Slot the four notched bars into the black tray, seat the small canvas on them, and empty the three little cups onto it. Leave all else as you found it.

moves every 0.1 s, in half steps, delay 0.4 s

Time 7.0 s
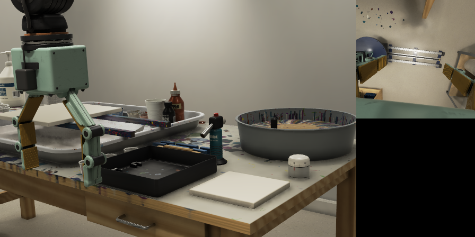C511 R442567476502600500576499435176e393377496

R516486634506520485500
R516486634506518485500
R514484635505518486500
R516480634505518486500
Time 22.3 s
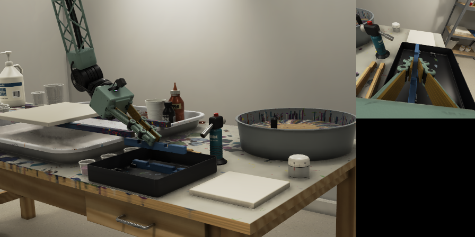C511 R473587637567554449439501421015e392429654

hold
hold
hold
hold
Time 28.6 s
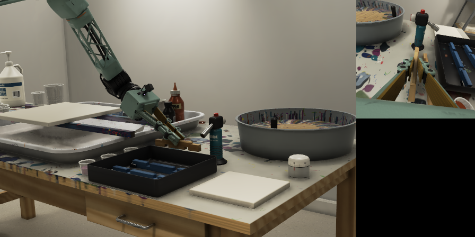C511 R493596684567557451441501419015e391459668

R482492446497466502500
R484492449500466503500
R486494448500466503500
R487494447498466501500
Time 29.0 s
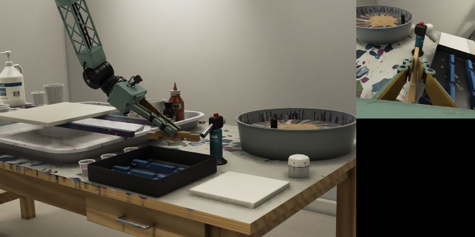C511 R489588673578556472466501406015e390435659

R490496444500466500500
R493498445500464500500
R495500441500462500500
R498502438500460500500
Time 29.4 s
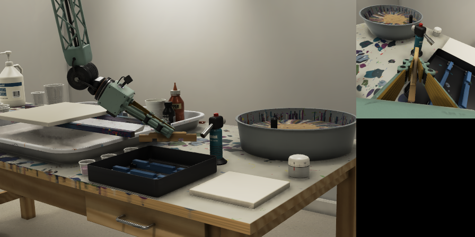C511 R485586662582557493492500400015e394424648

R502502436501460502500
R507502437501462502500
R510504437503464500500
R512504436503464500500
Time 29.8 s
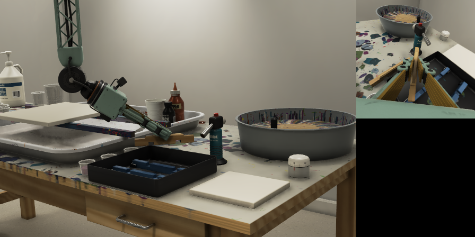C511 R482586649581557515519499402015e405420633

R510504434502462499500
R510504434502462499500
R513506435503462500500
R514506432503462500500
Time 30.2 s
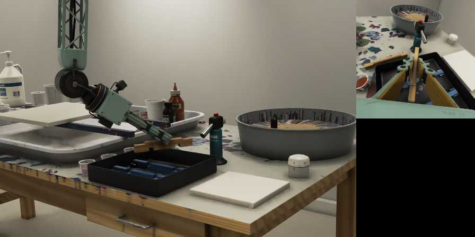C511 R483587636573558536544499410015e420420610

R511504429503460500500
R509504443501468502500
R509502468500484500500
hold
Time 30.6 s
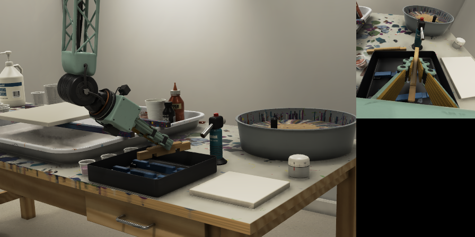C511 R484588622562557554566499425015e432421581

hold
hold
hold
hold
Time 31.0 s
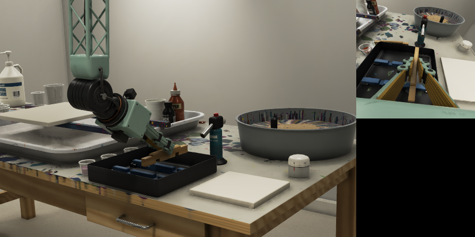C511 R485589612550557565579501438015e437422557

R503500500
hold
R501500502
hold
hold
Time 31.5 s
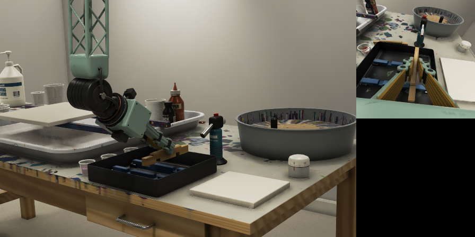C511 R485588613551557564578500438015e437422558

R499532498501500502500
R497562500
R500562500
R499544498
R499534498
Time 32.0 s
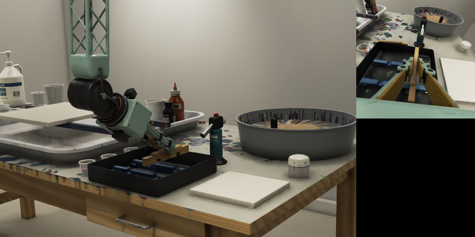C511 R486589613551557564578500438015e437422558

R501534502498502501512
R500520500
hold
hold
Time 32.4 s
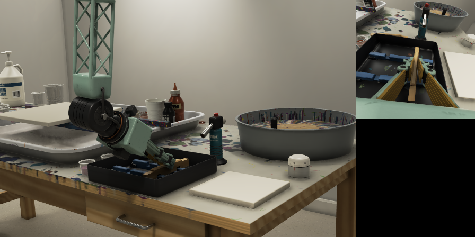C511 R485601613551557565578501438015e443434558

hold
hold
hold
hold
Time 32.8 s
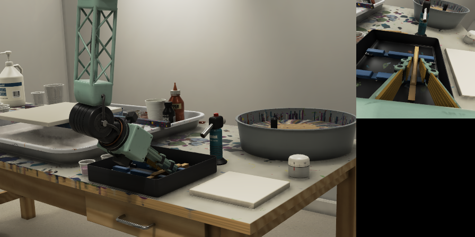C511 R485605613551557564578501437027e445438559

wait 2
R497500500
hold
R500500500
hold
R500494500
R502464503500502500500
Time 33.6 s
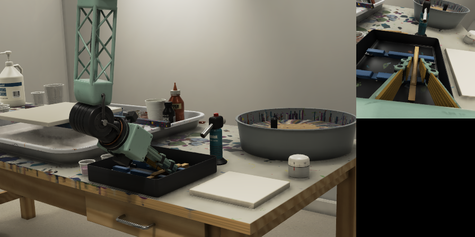C511 R485605613551557564578501437027e444438559

R504436509498510501497
R508438524497524502500
R516454538497538502500
R519478545497546502500
R518492544496550501500
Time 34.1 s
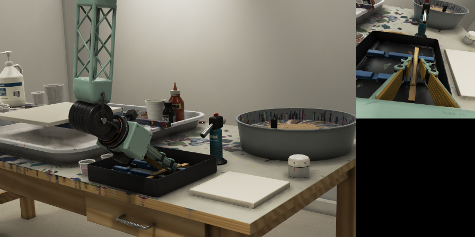C511 R486601613552557564577501437027e443435559

R517502545496550501500
R511502547496550501500
R507500550496550501500
R504500555496548501500
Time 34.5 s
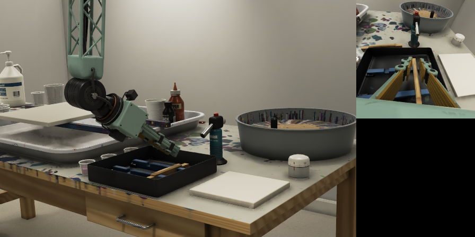C511 R488591620563559550560502420024e434423578

R499500558497546502500
R493500563497544502500
R490500566497540502500
R485500569497538502500
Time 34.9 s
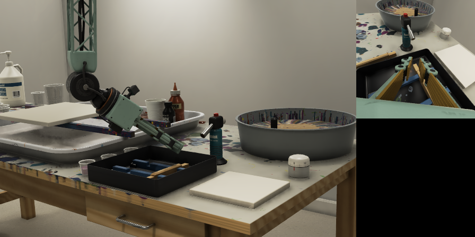C511 R492591630575561525531502405024e423421606

R483498570497536502500
R480498570497534502500
R480498570500534503500
R482498569500532503500
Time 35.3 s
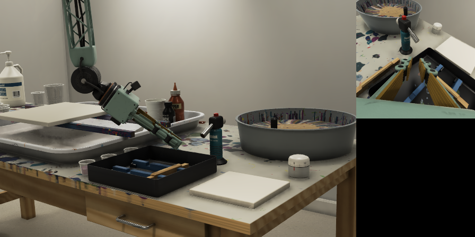C511 R491591643578563502501501400024e409421629

R483498570500532503500
R482498572501534502500
R481498577501534502500
R483498560501526502500
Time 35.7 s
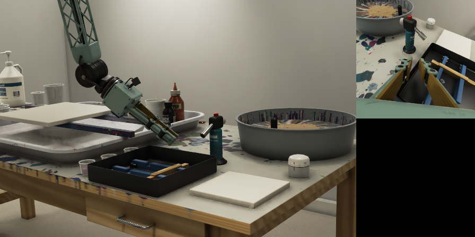C511 R487590658574564482476500403024e397424646

R491502527500512500500
R498502504502502499500
hold
R500500497
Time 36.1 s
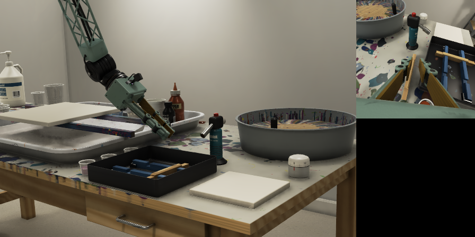C511 R483589674566566464452500412024e389432658

hold
R505502496
R522512489
R537528479
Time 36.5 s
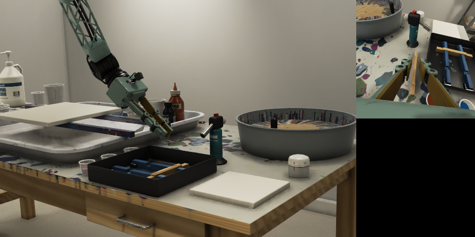C511 R482590678563566460447500415024e388435661

R530556480
R512570486
R501562494
R499540498
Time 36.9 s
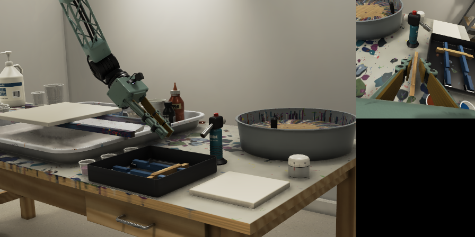C511 R484590677564566460447500415024e389436660

R498518501
hold
R500500500
R500500500500500500476
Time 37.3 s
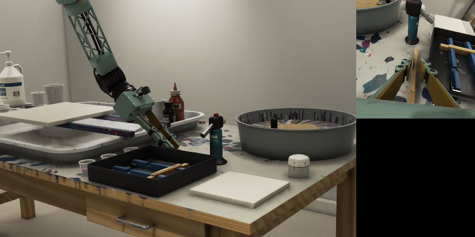C511 R488603673563566460447499415024e394446661

hold
R500500500
hold
hold
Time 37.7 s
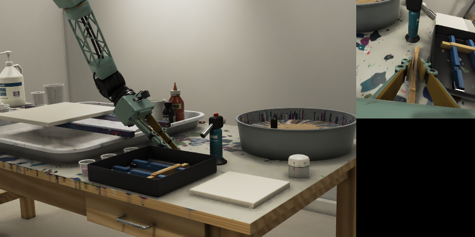C511 R487606673564566460447500415024e394448661

hold
R500462500
R500424497500498500500
R498402491501490502500
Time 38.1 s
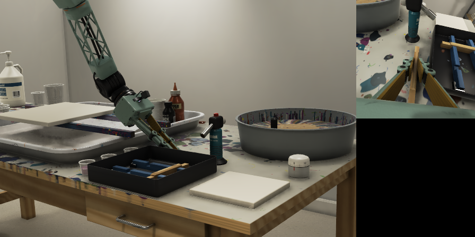C511 R488606673564566460447500415015e394448661

R501408482500480503500
R501434472498472501500
R500464467500466500500
R500488467500462500500
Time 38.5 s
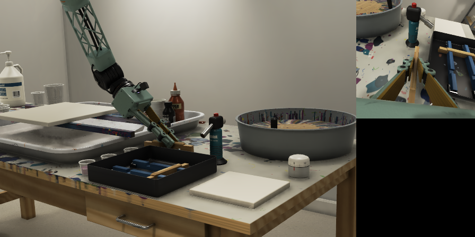C511 R487595673565566462449501414015e393442659

R496494468498464501500
R496498468498466501500
R497500470500466500500
R493500468500464500500
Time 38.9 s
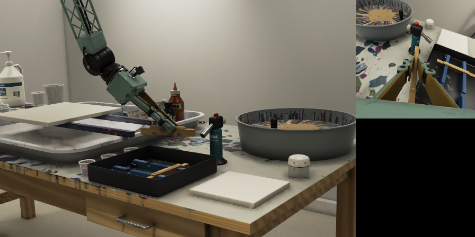C511 R488583667572566478471501404015e391422649

R489502468501464502500
R487504467501464502500
R484506462500462503500
R477508460501460502500
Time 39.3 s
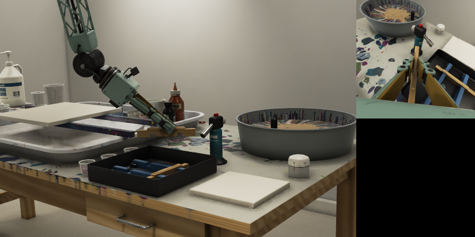C511 R487582660576565498497500400015e396415640

R470510457501458502500
R465512454501456502500
R459516449501452502500
R454518447503450500500
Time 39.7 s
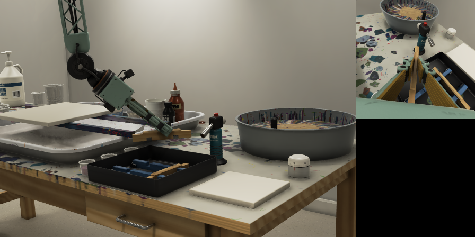C511 R483583653573566518525499403015e403411627

R453518448504448502500
R454518447502450503500
R465514457502460503500
R486506478
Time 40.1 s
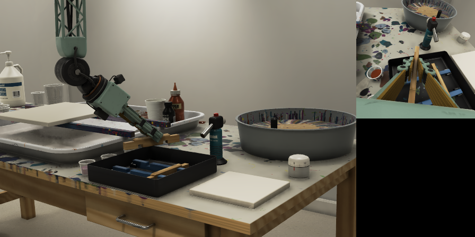C511 R474586642564566540554498416015e415412610

R499500496501492502500
hold
hold
R504534502
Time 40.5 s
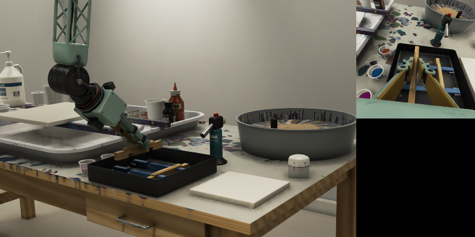C511 R465589632548566557577500436015e427415587

R504562502
R504564502
R499544498
R499534498500500500500
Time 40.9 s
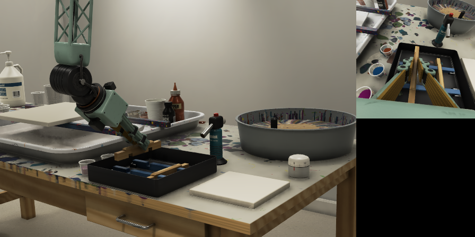C511 R465590632547566558578500437015e428415584

R501534502500500500512
R500520500
hold
hold
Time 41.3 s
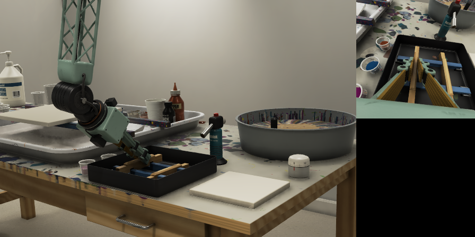C511 R465602632547566559578500437015e434427586

hold
hold
R500468500
R503434498500500500513
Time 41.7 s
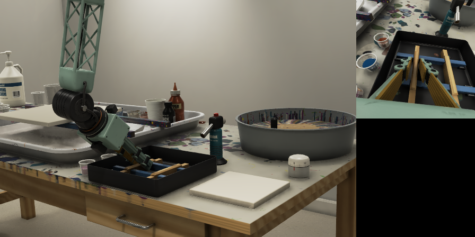C511 R465606633547566559578500437028e437433586

R510414487504504505500
R528416474510512513500
R551442451517522522500
R571472431525532529500
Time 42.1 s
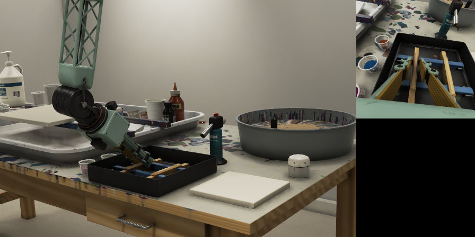C511 R466603633547566559578500437028e436430586

R584498422530536533500
R582506420533538533500
R583508417531538531500
R582510420530538533500
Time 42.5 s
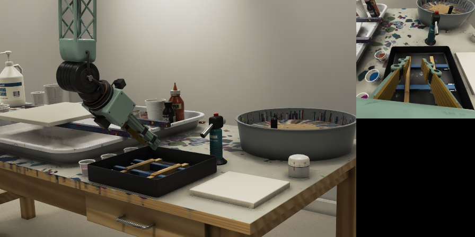C511 R473586625547566559568515428041e429413577

R582506420530538533500
R582504420527538532500
R582504420527538532500
R582502420529538531500
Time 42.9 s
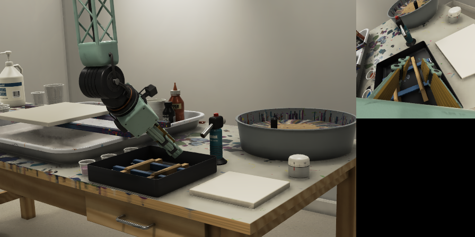C511 R492587608547564561538547421041e434416557

R582504420529538531500
R581504421529536531500
R575500430526534528500
R564500439521530524500
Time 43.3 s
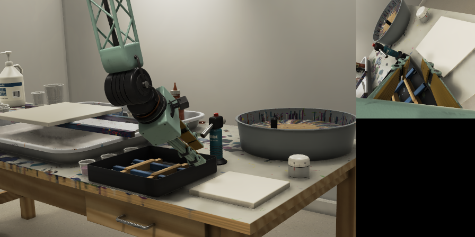C511 R510588590547563562502569428041e437421541

R537500467512520513500
R513498490
hold
hold
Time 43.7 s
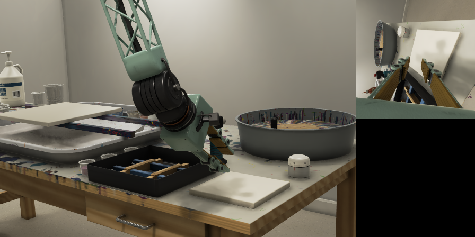C511 R527589574547562563468578447041e440428527

hold
hold
R498520501
R497540502
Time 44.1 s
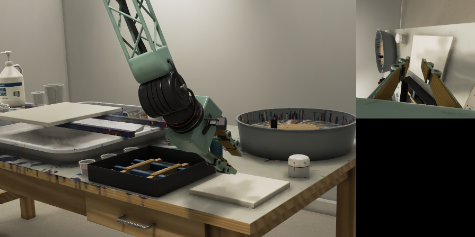C511 R530589571548562562462579452041e441430524

R497550502
R497546500
R499542498
R498538497
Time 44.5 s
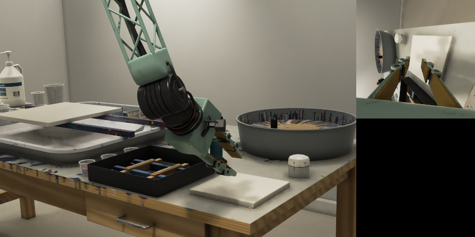C511 R530590571549562562462579452041e441431525

R481520479
R466510458
R458502444
R455502444
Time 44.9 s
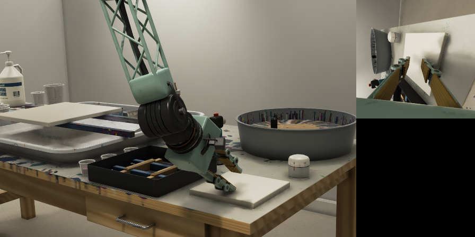C511 R530602571548561562462579452040e445439524

R454502442
R454502442
R455502444
R460498450
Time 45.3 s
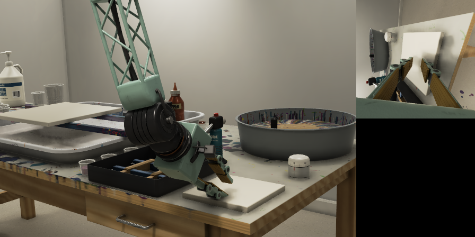C511 R523603562549561562462579452039e444440518

R473486468
R489474486
R495466496
R495468496
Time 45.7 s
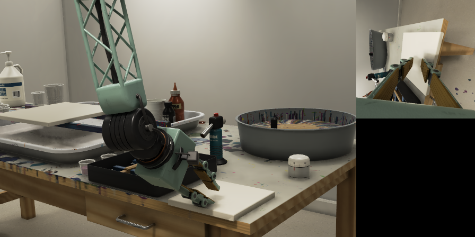C511 R513603550549561562462579452039e441438507

R498480497
hold
R500500500
hold
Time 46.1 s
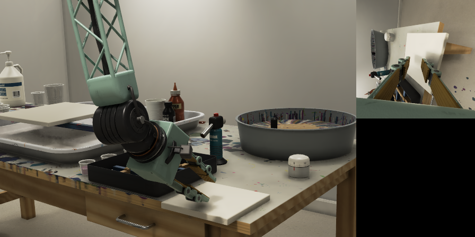C511 R510599547549561562462579452041e438433503

R496500495502500499500
R482504476511500492500
R462508453522500483500
R450512435532502476500
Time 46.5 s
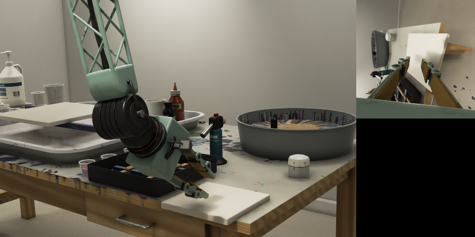C511 R510596546549562562462579452041e437431503

R449518433535502471500
R464530452535500471500
R481544475533498475500
R490552490532498476500
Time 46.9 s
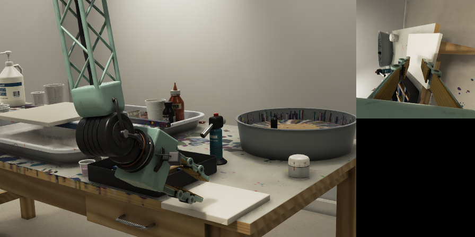C511 R505597539553551567468586460041e436436494

R495552494529500475500
R500548500527502477500
R511532514521504484500
R521514524511504492500
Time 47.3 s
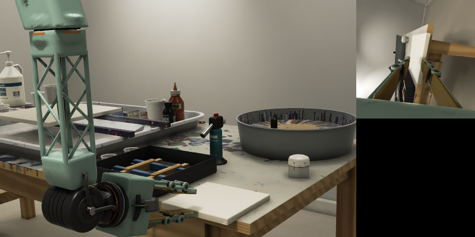C511 R498604531560524576485597481041e437462473

R527502535505502496500
R524500532503502498460
R515500519
R505500506
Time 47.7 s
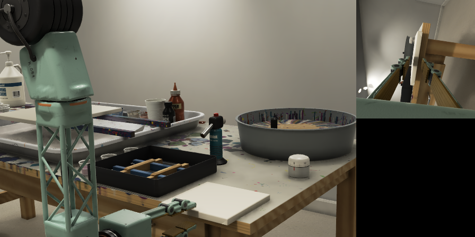C511 R499613532562503579498600498041e439491469

hold
hold
hold
hold
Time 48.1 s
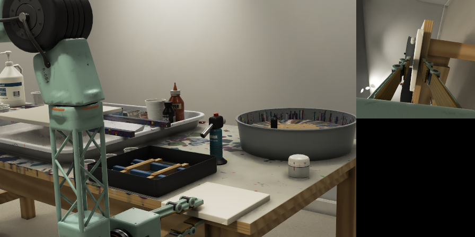C511 R504613538562500578500600500030e442495476

hold
R500470500
R496438505
R487418522
R476422541498498501500
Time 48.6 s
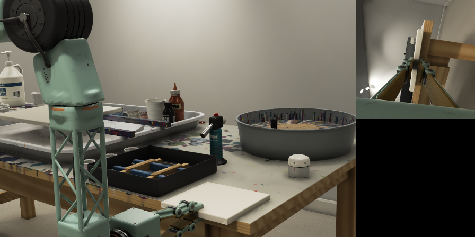C511 R504613538562500578500600500016e442495476

R462440562498496501500
R451460575497496502500
R447476583497496502500
R447480586497496502500
